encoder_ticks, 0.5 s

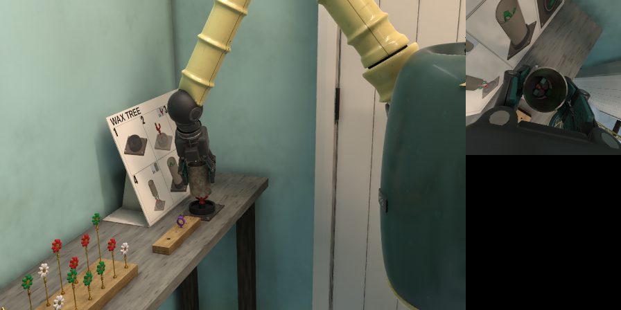R joints 149 12 -5 123 121 42 130, 590 -423 111, -7 -45 -89, -100 2 7, 58. Torso joints 545. Camera 461 1006 608, 2 -95 -30, -100 -2 -2
3747,2188,1995,3443,3424,2525,3532,58,545

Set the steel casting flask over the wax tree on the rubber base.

3708,2175,1987,3448,3399,2483,3571,49,546
